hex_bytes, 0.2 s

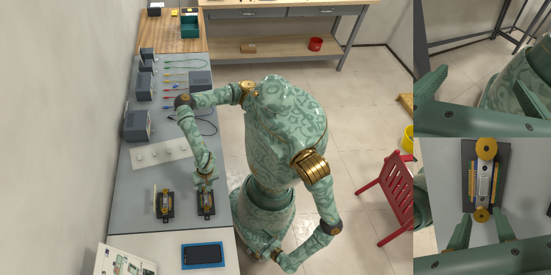R -2 1120 661, 0 100 0, -93 0 -36, 36. L 266 1464 564, -59 34 73, 76 -7 65, 110. Base. Camera 2029, 0 76 65, 100 -1 0

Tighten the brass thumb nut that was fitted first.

7FC7F88557FD8067F0ABD800800800800800800000800800800
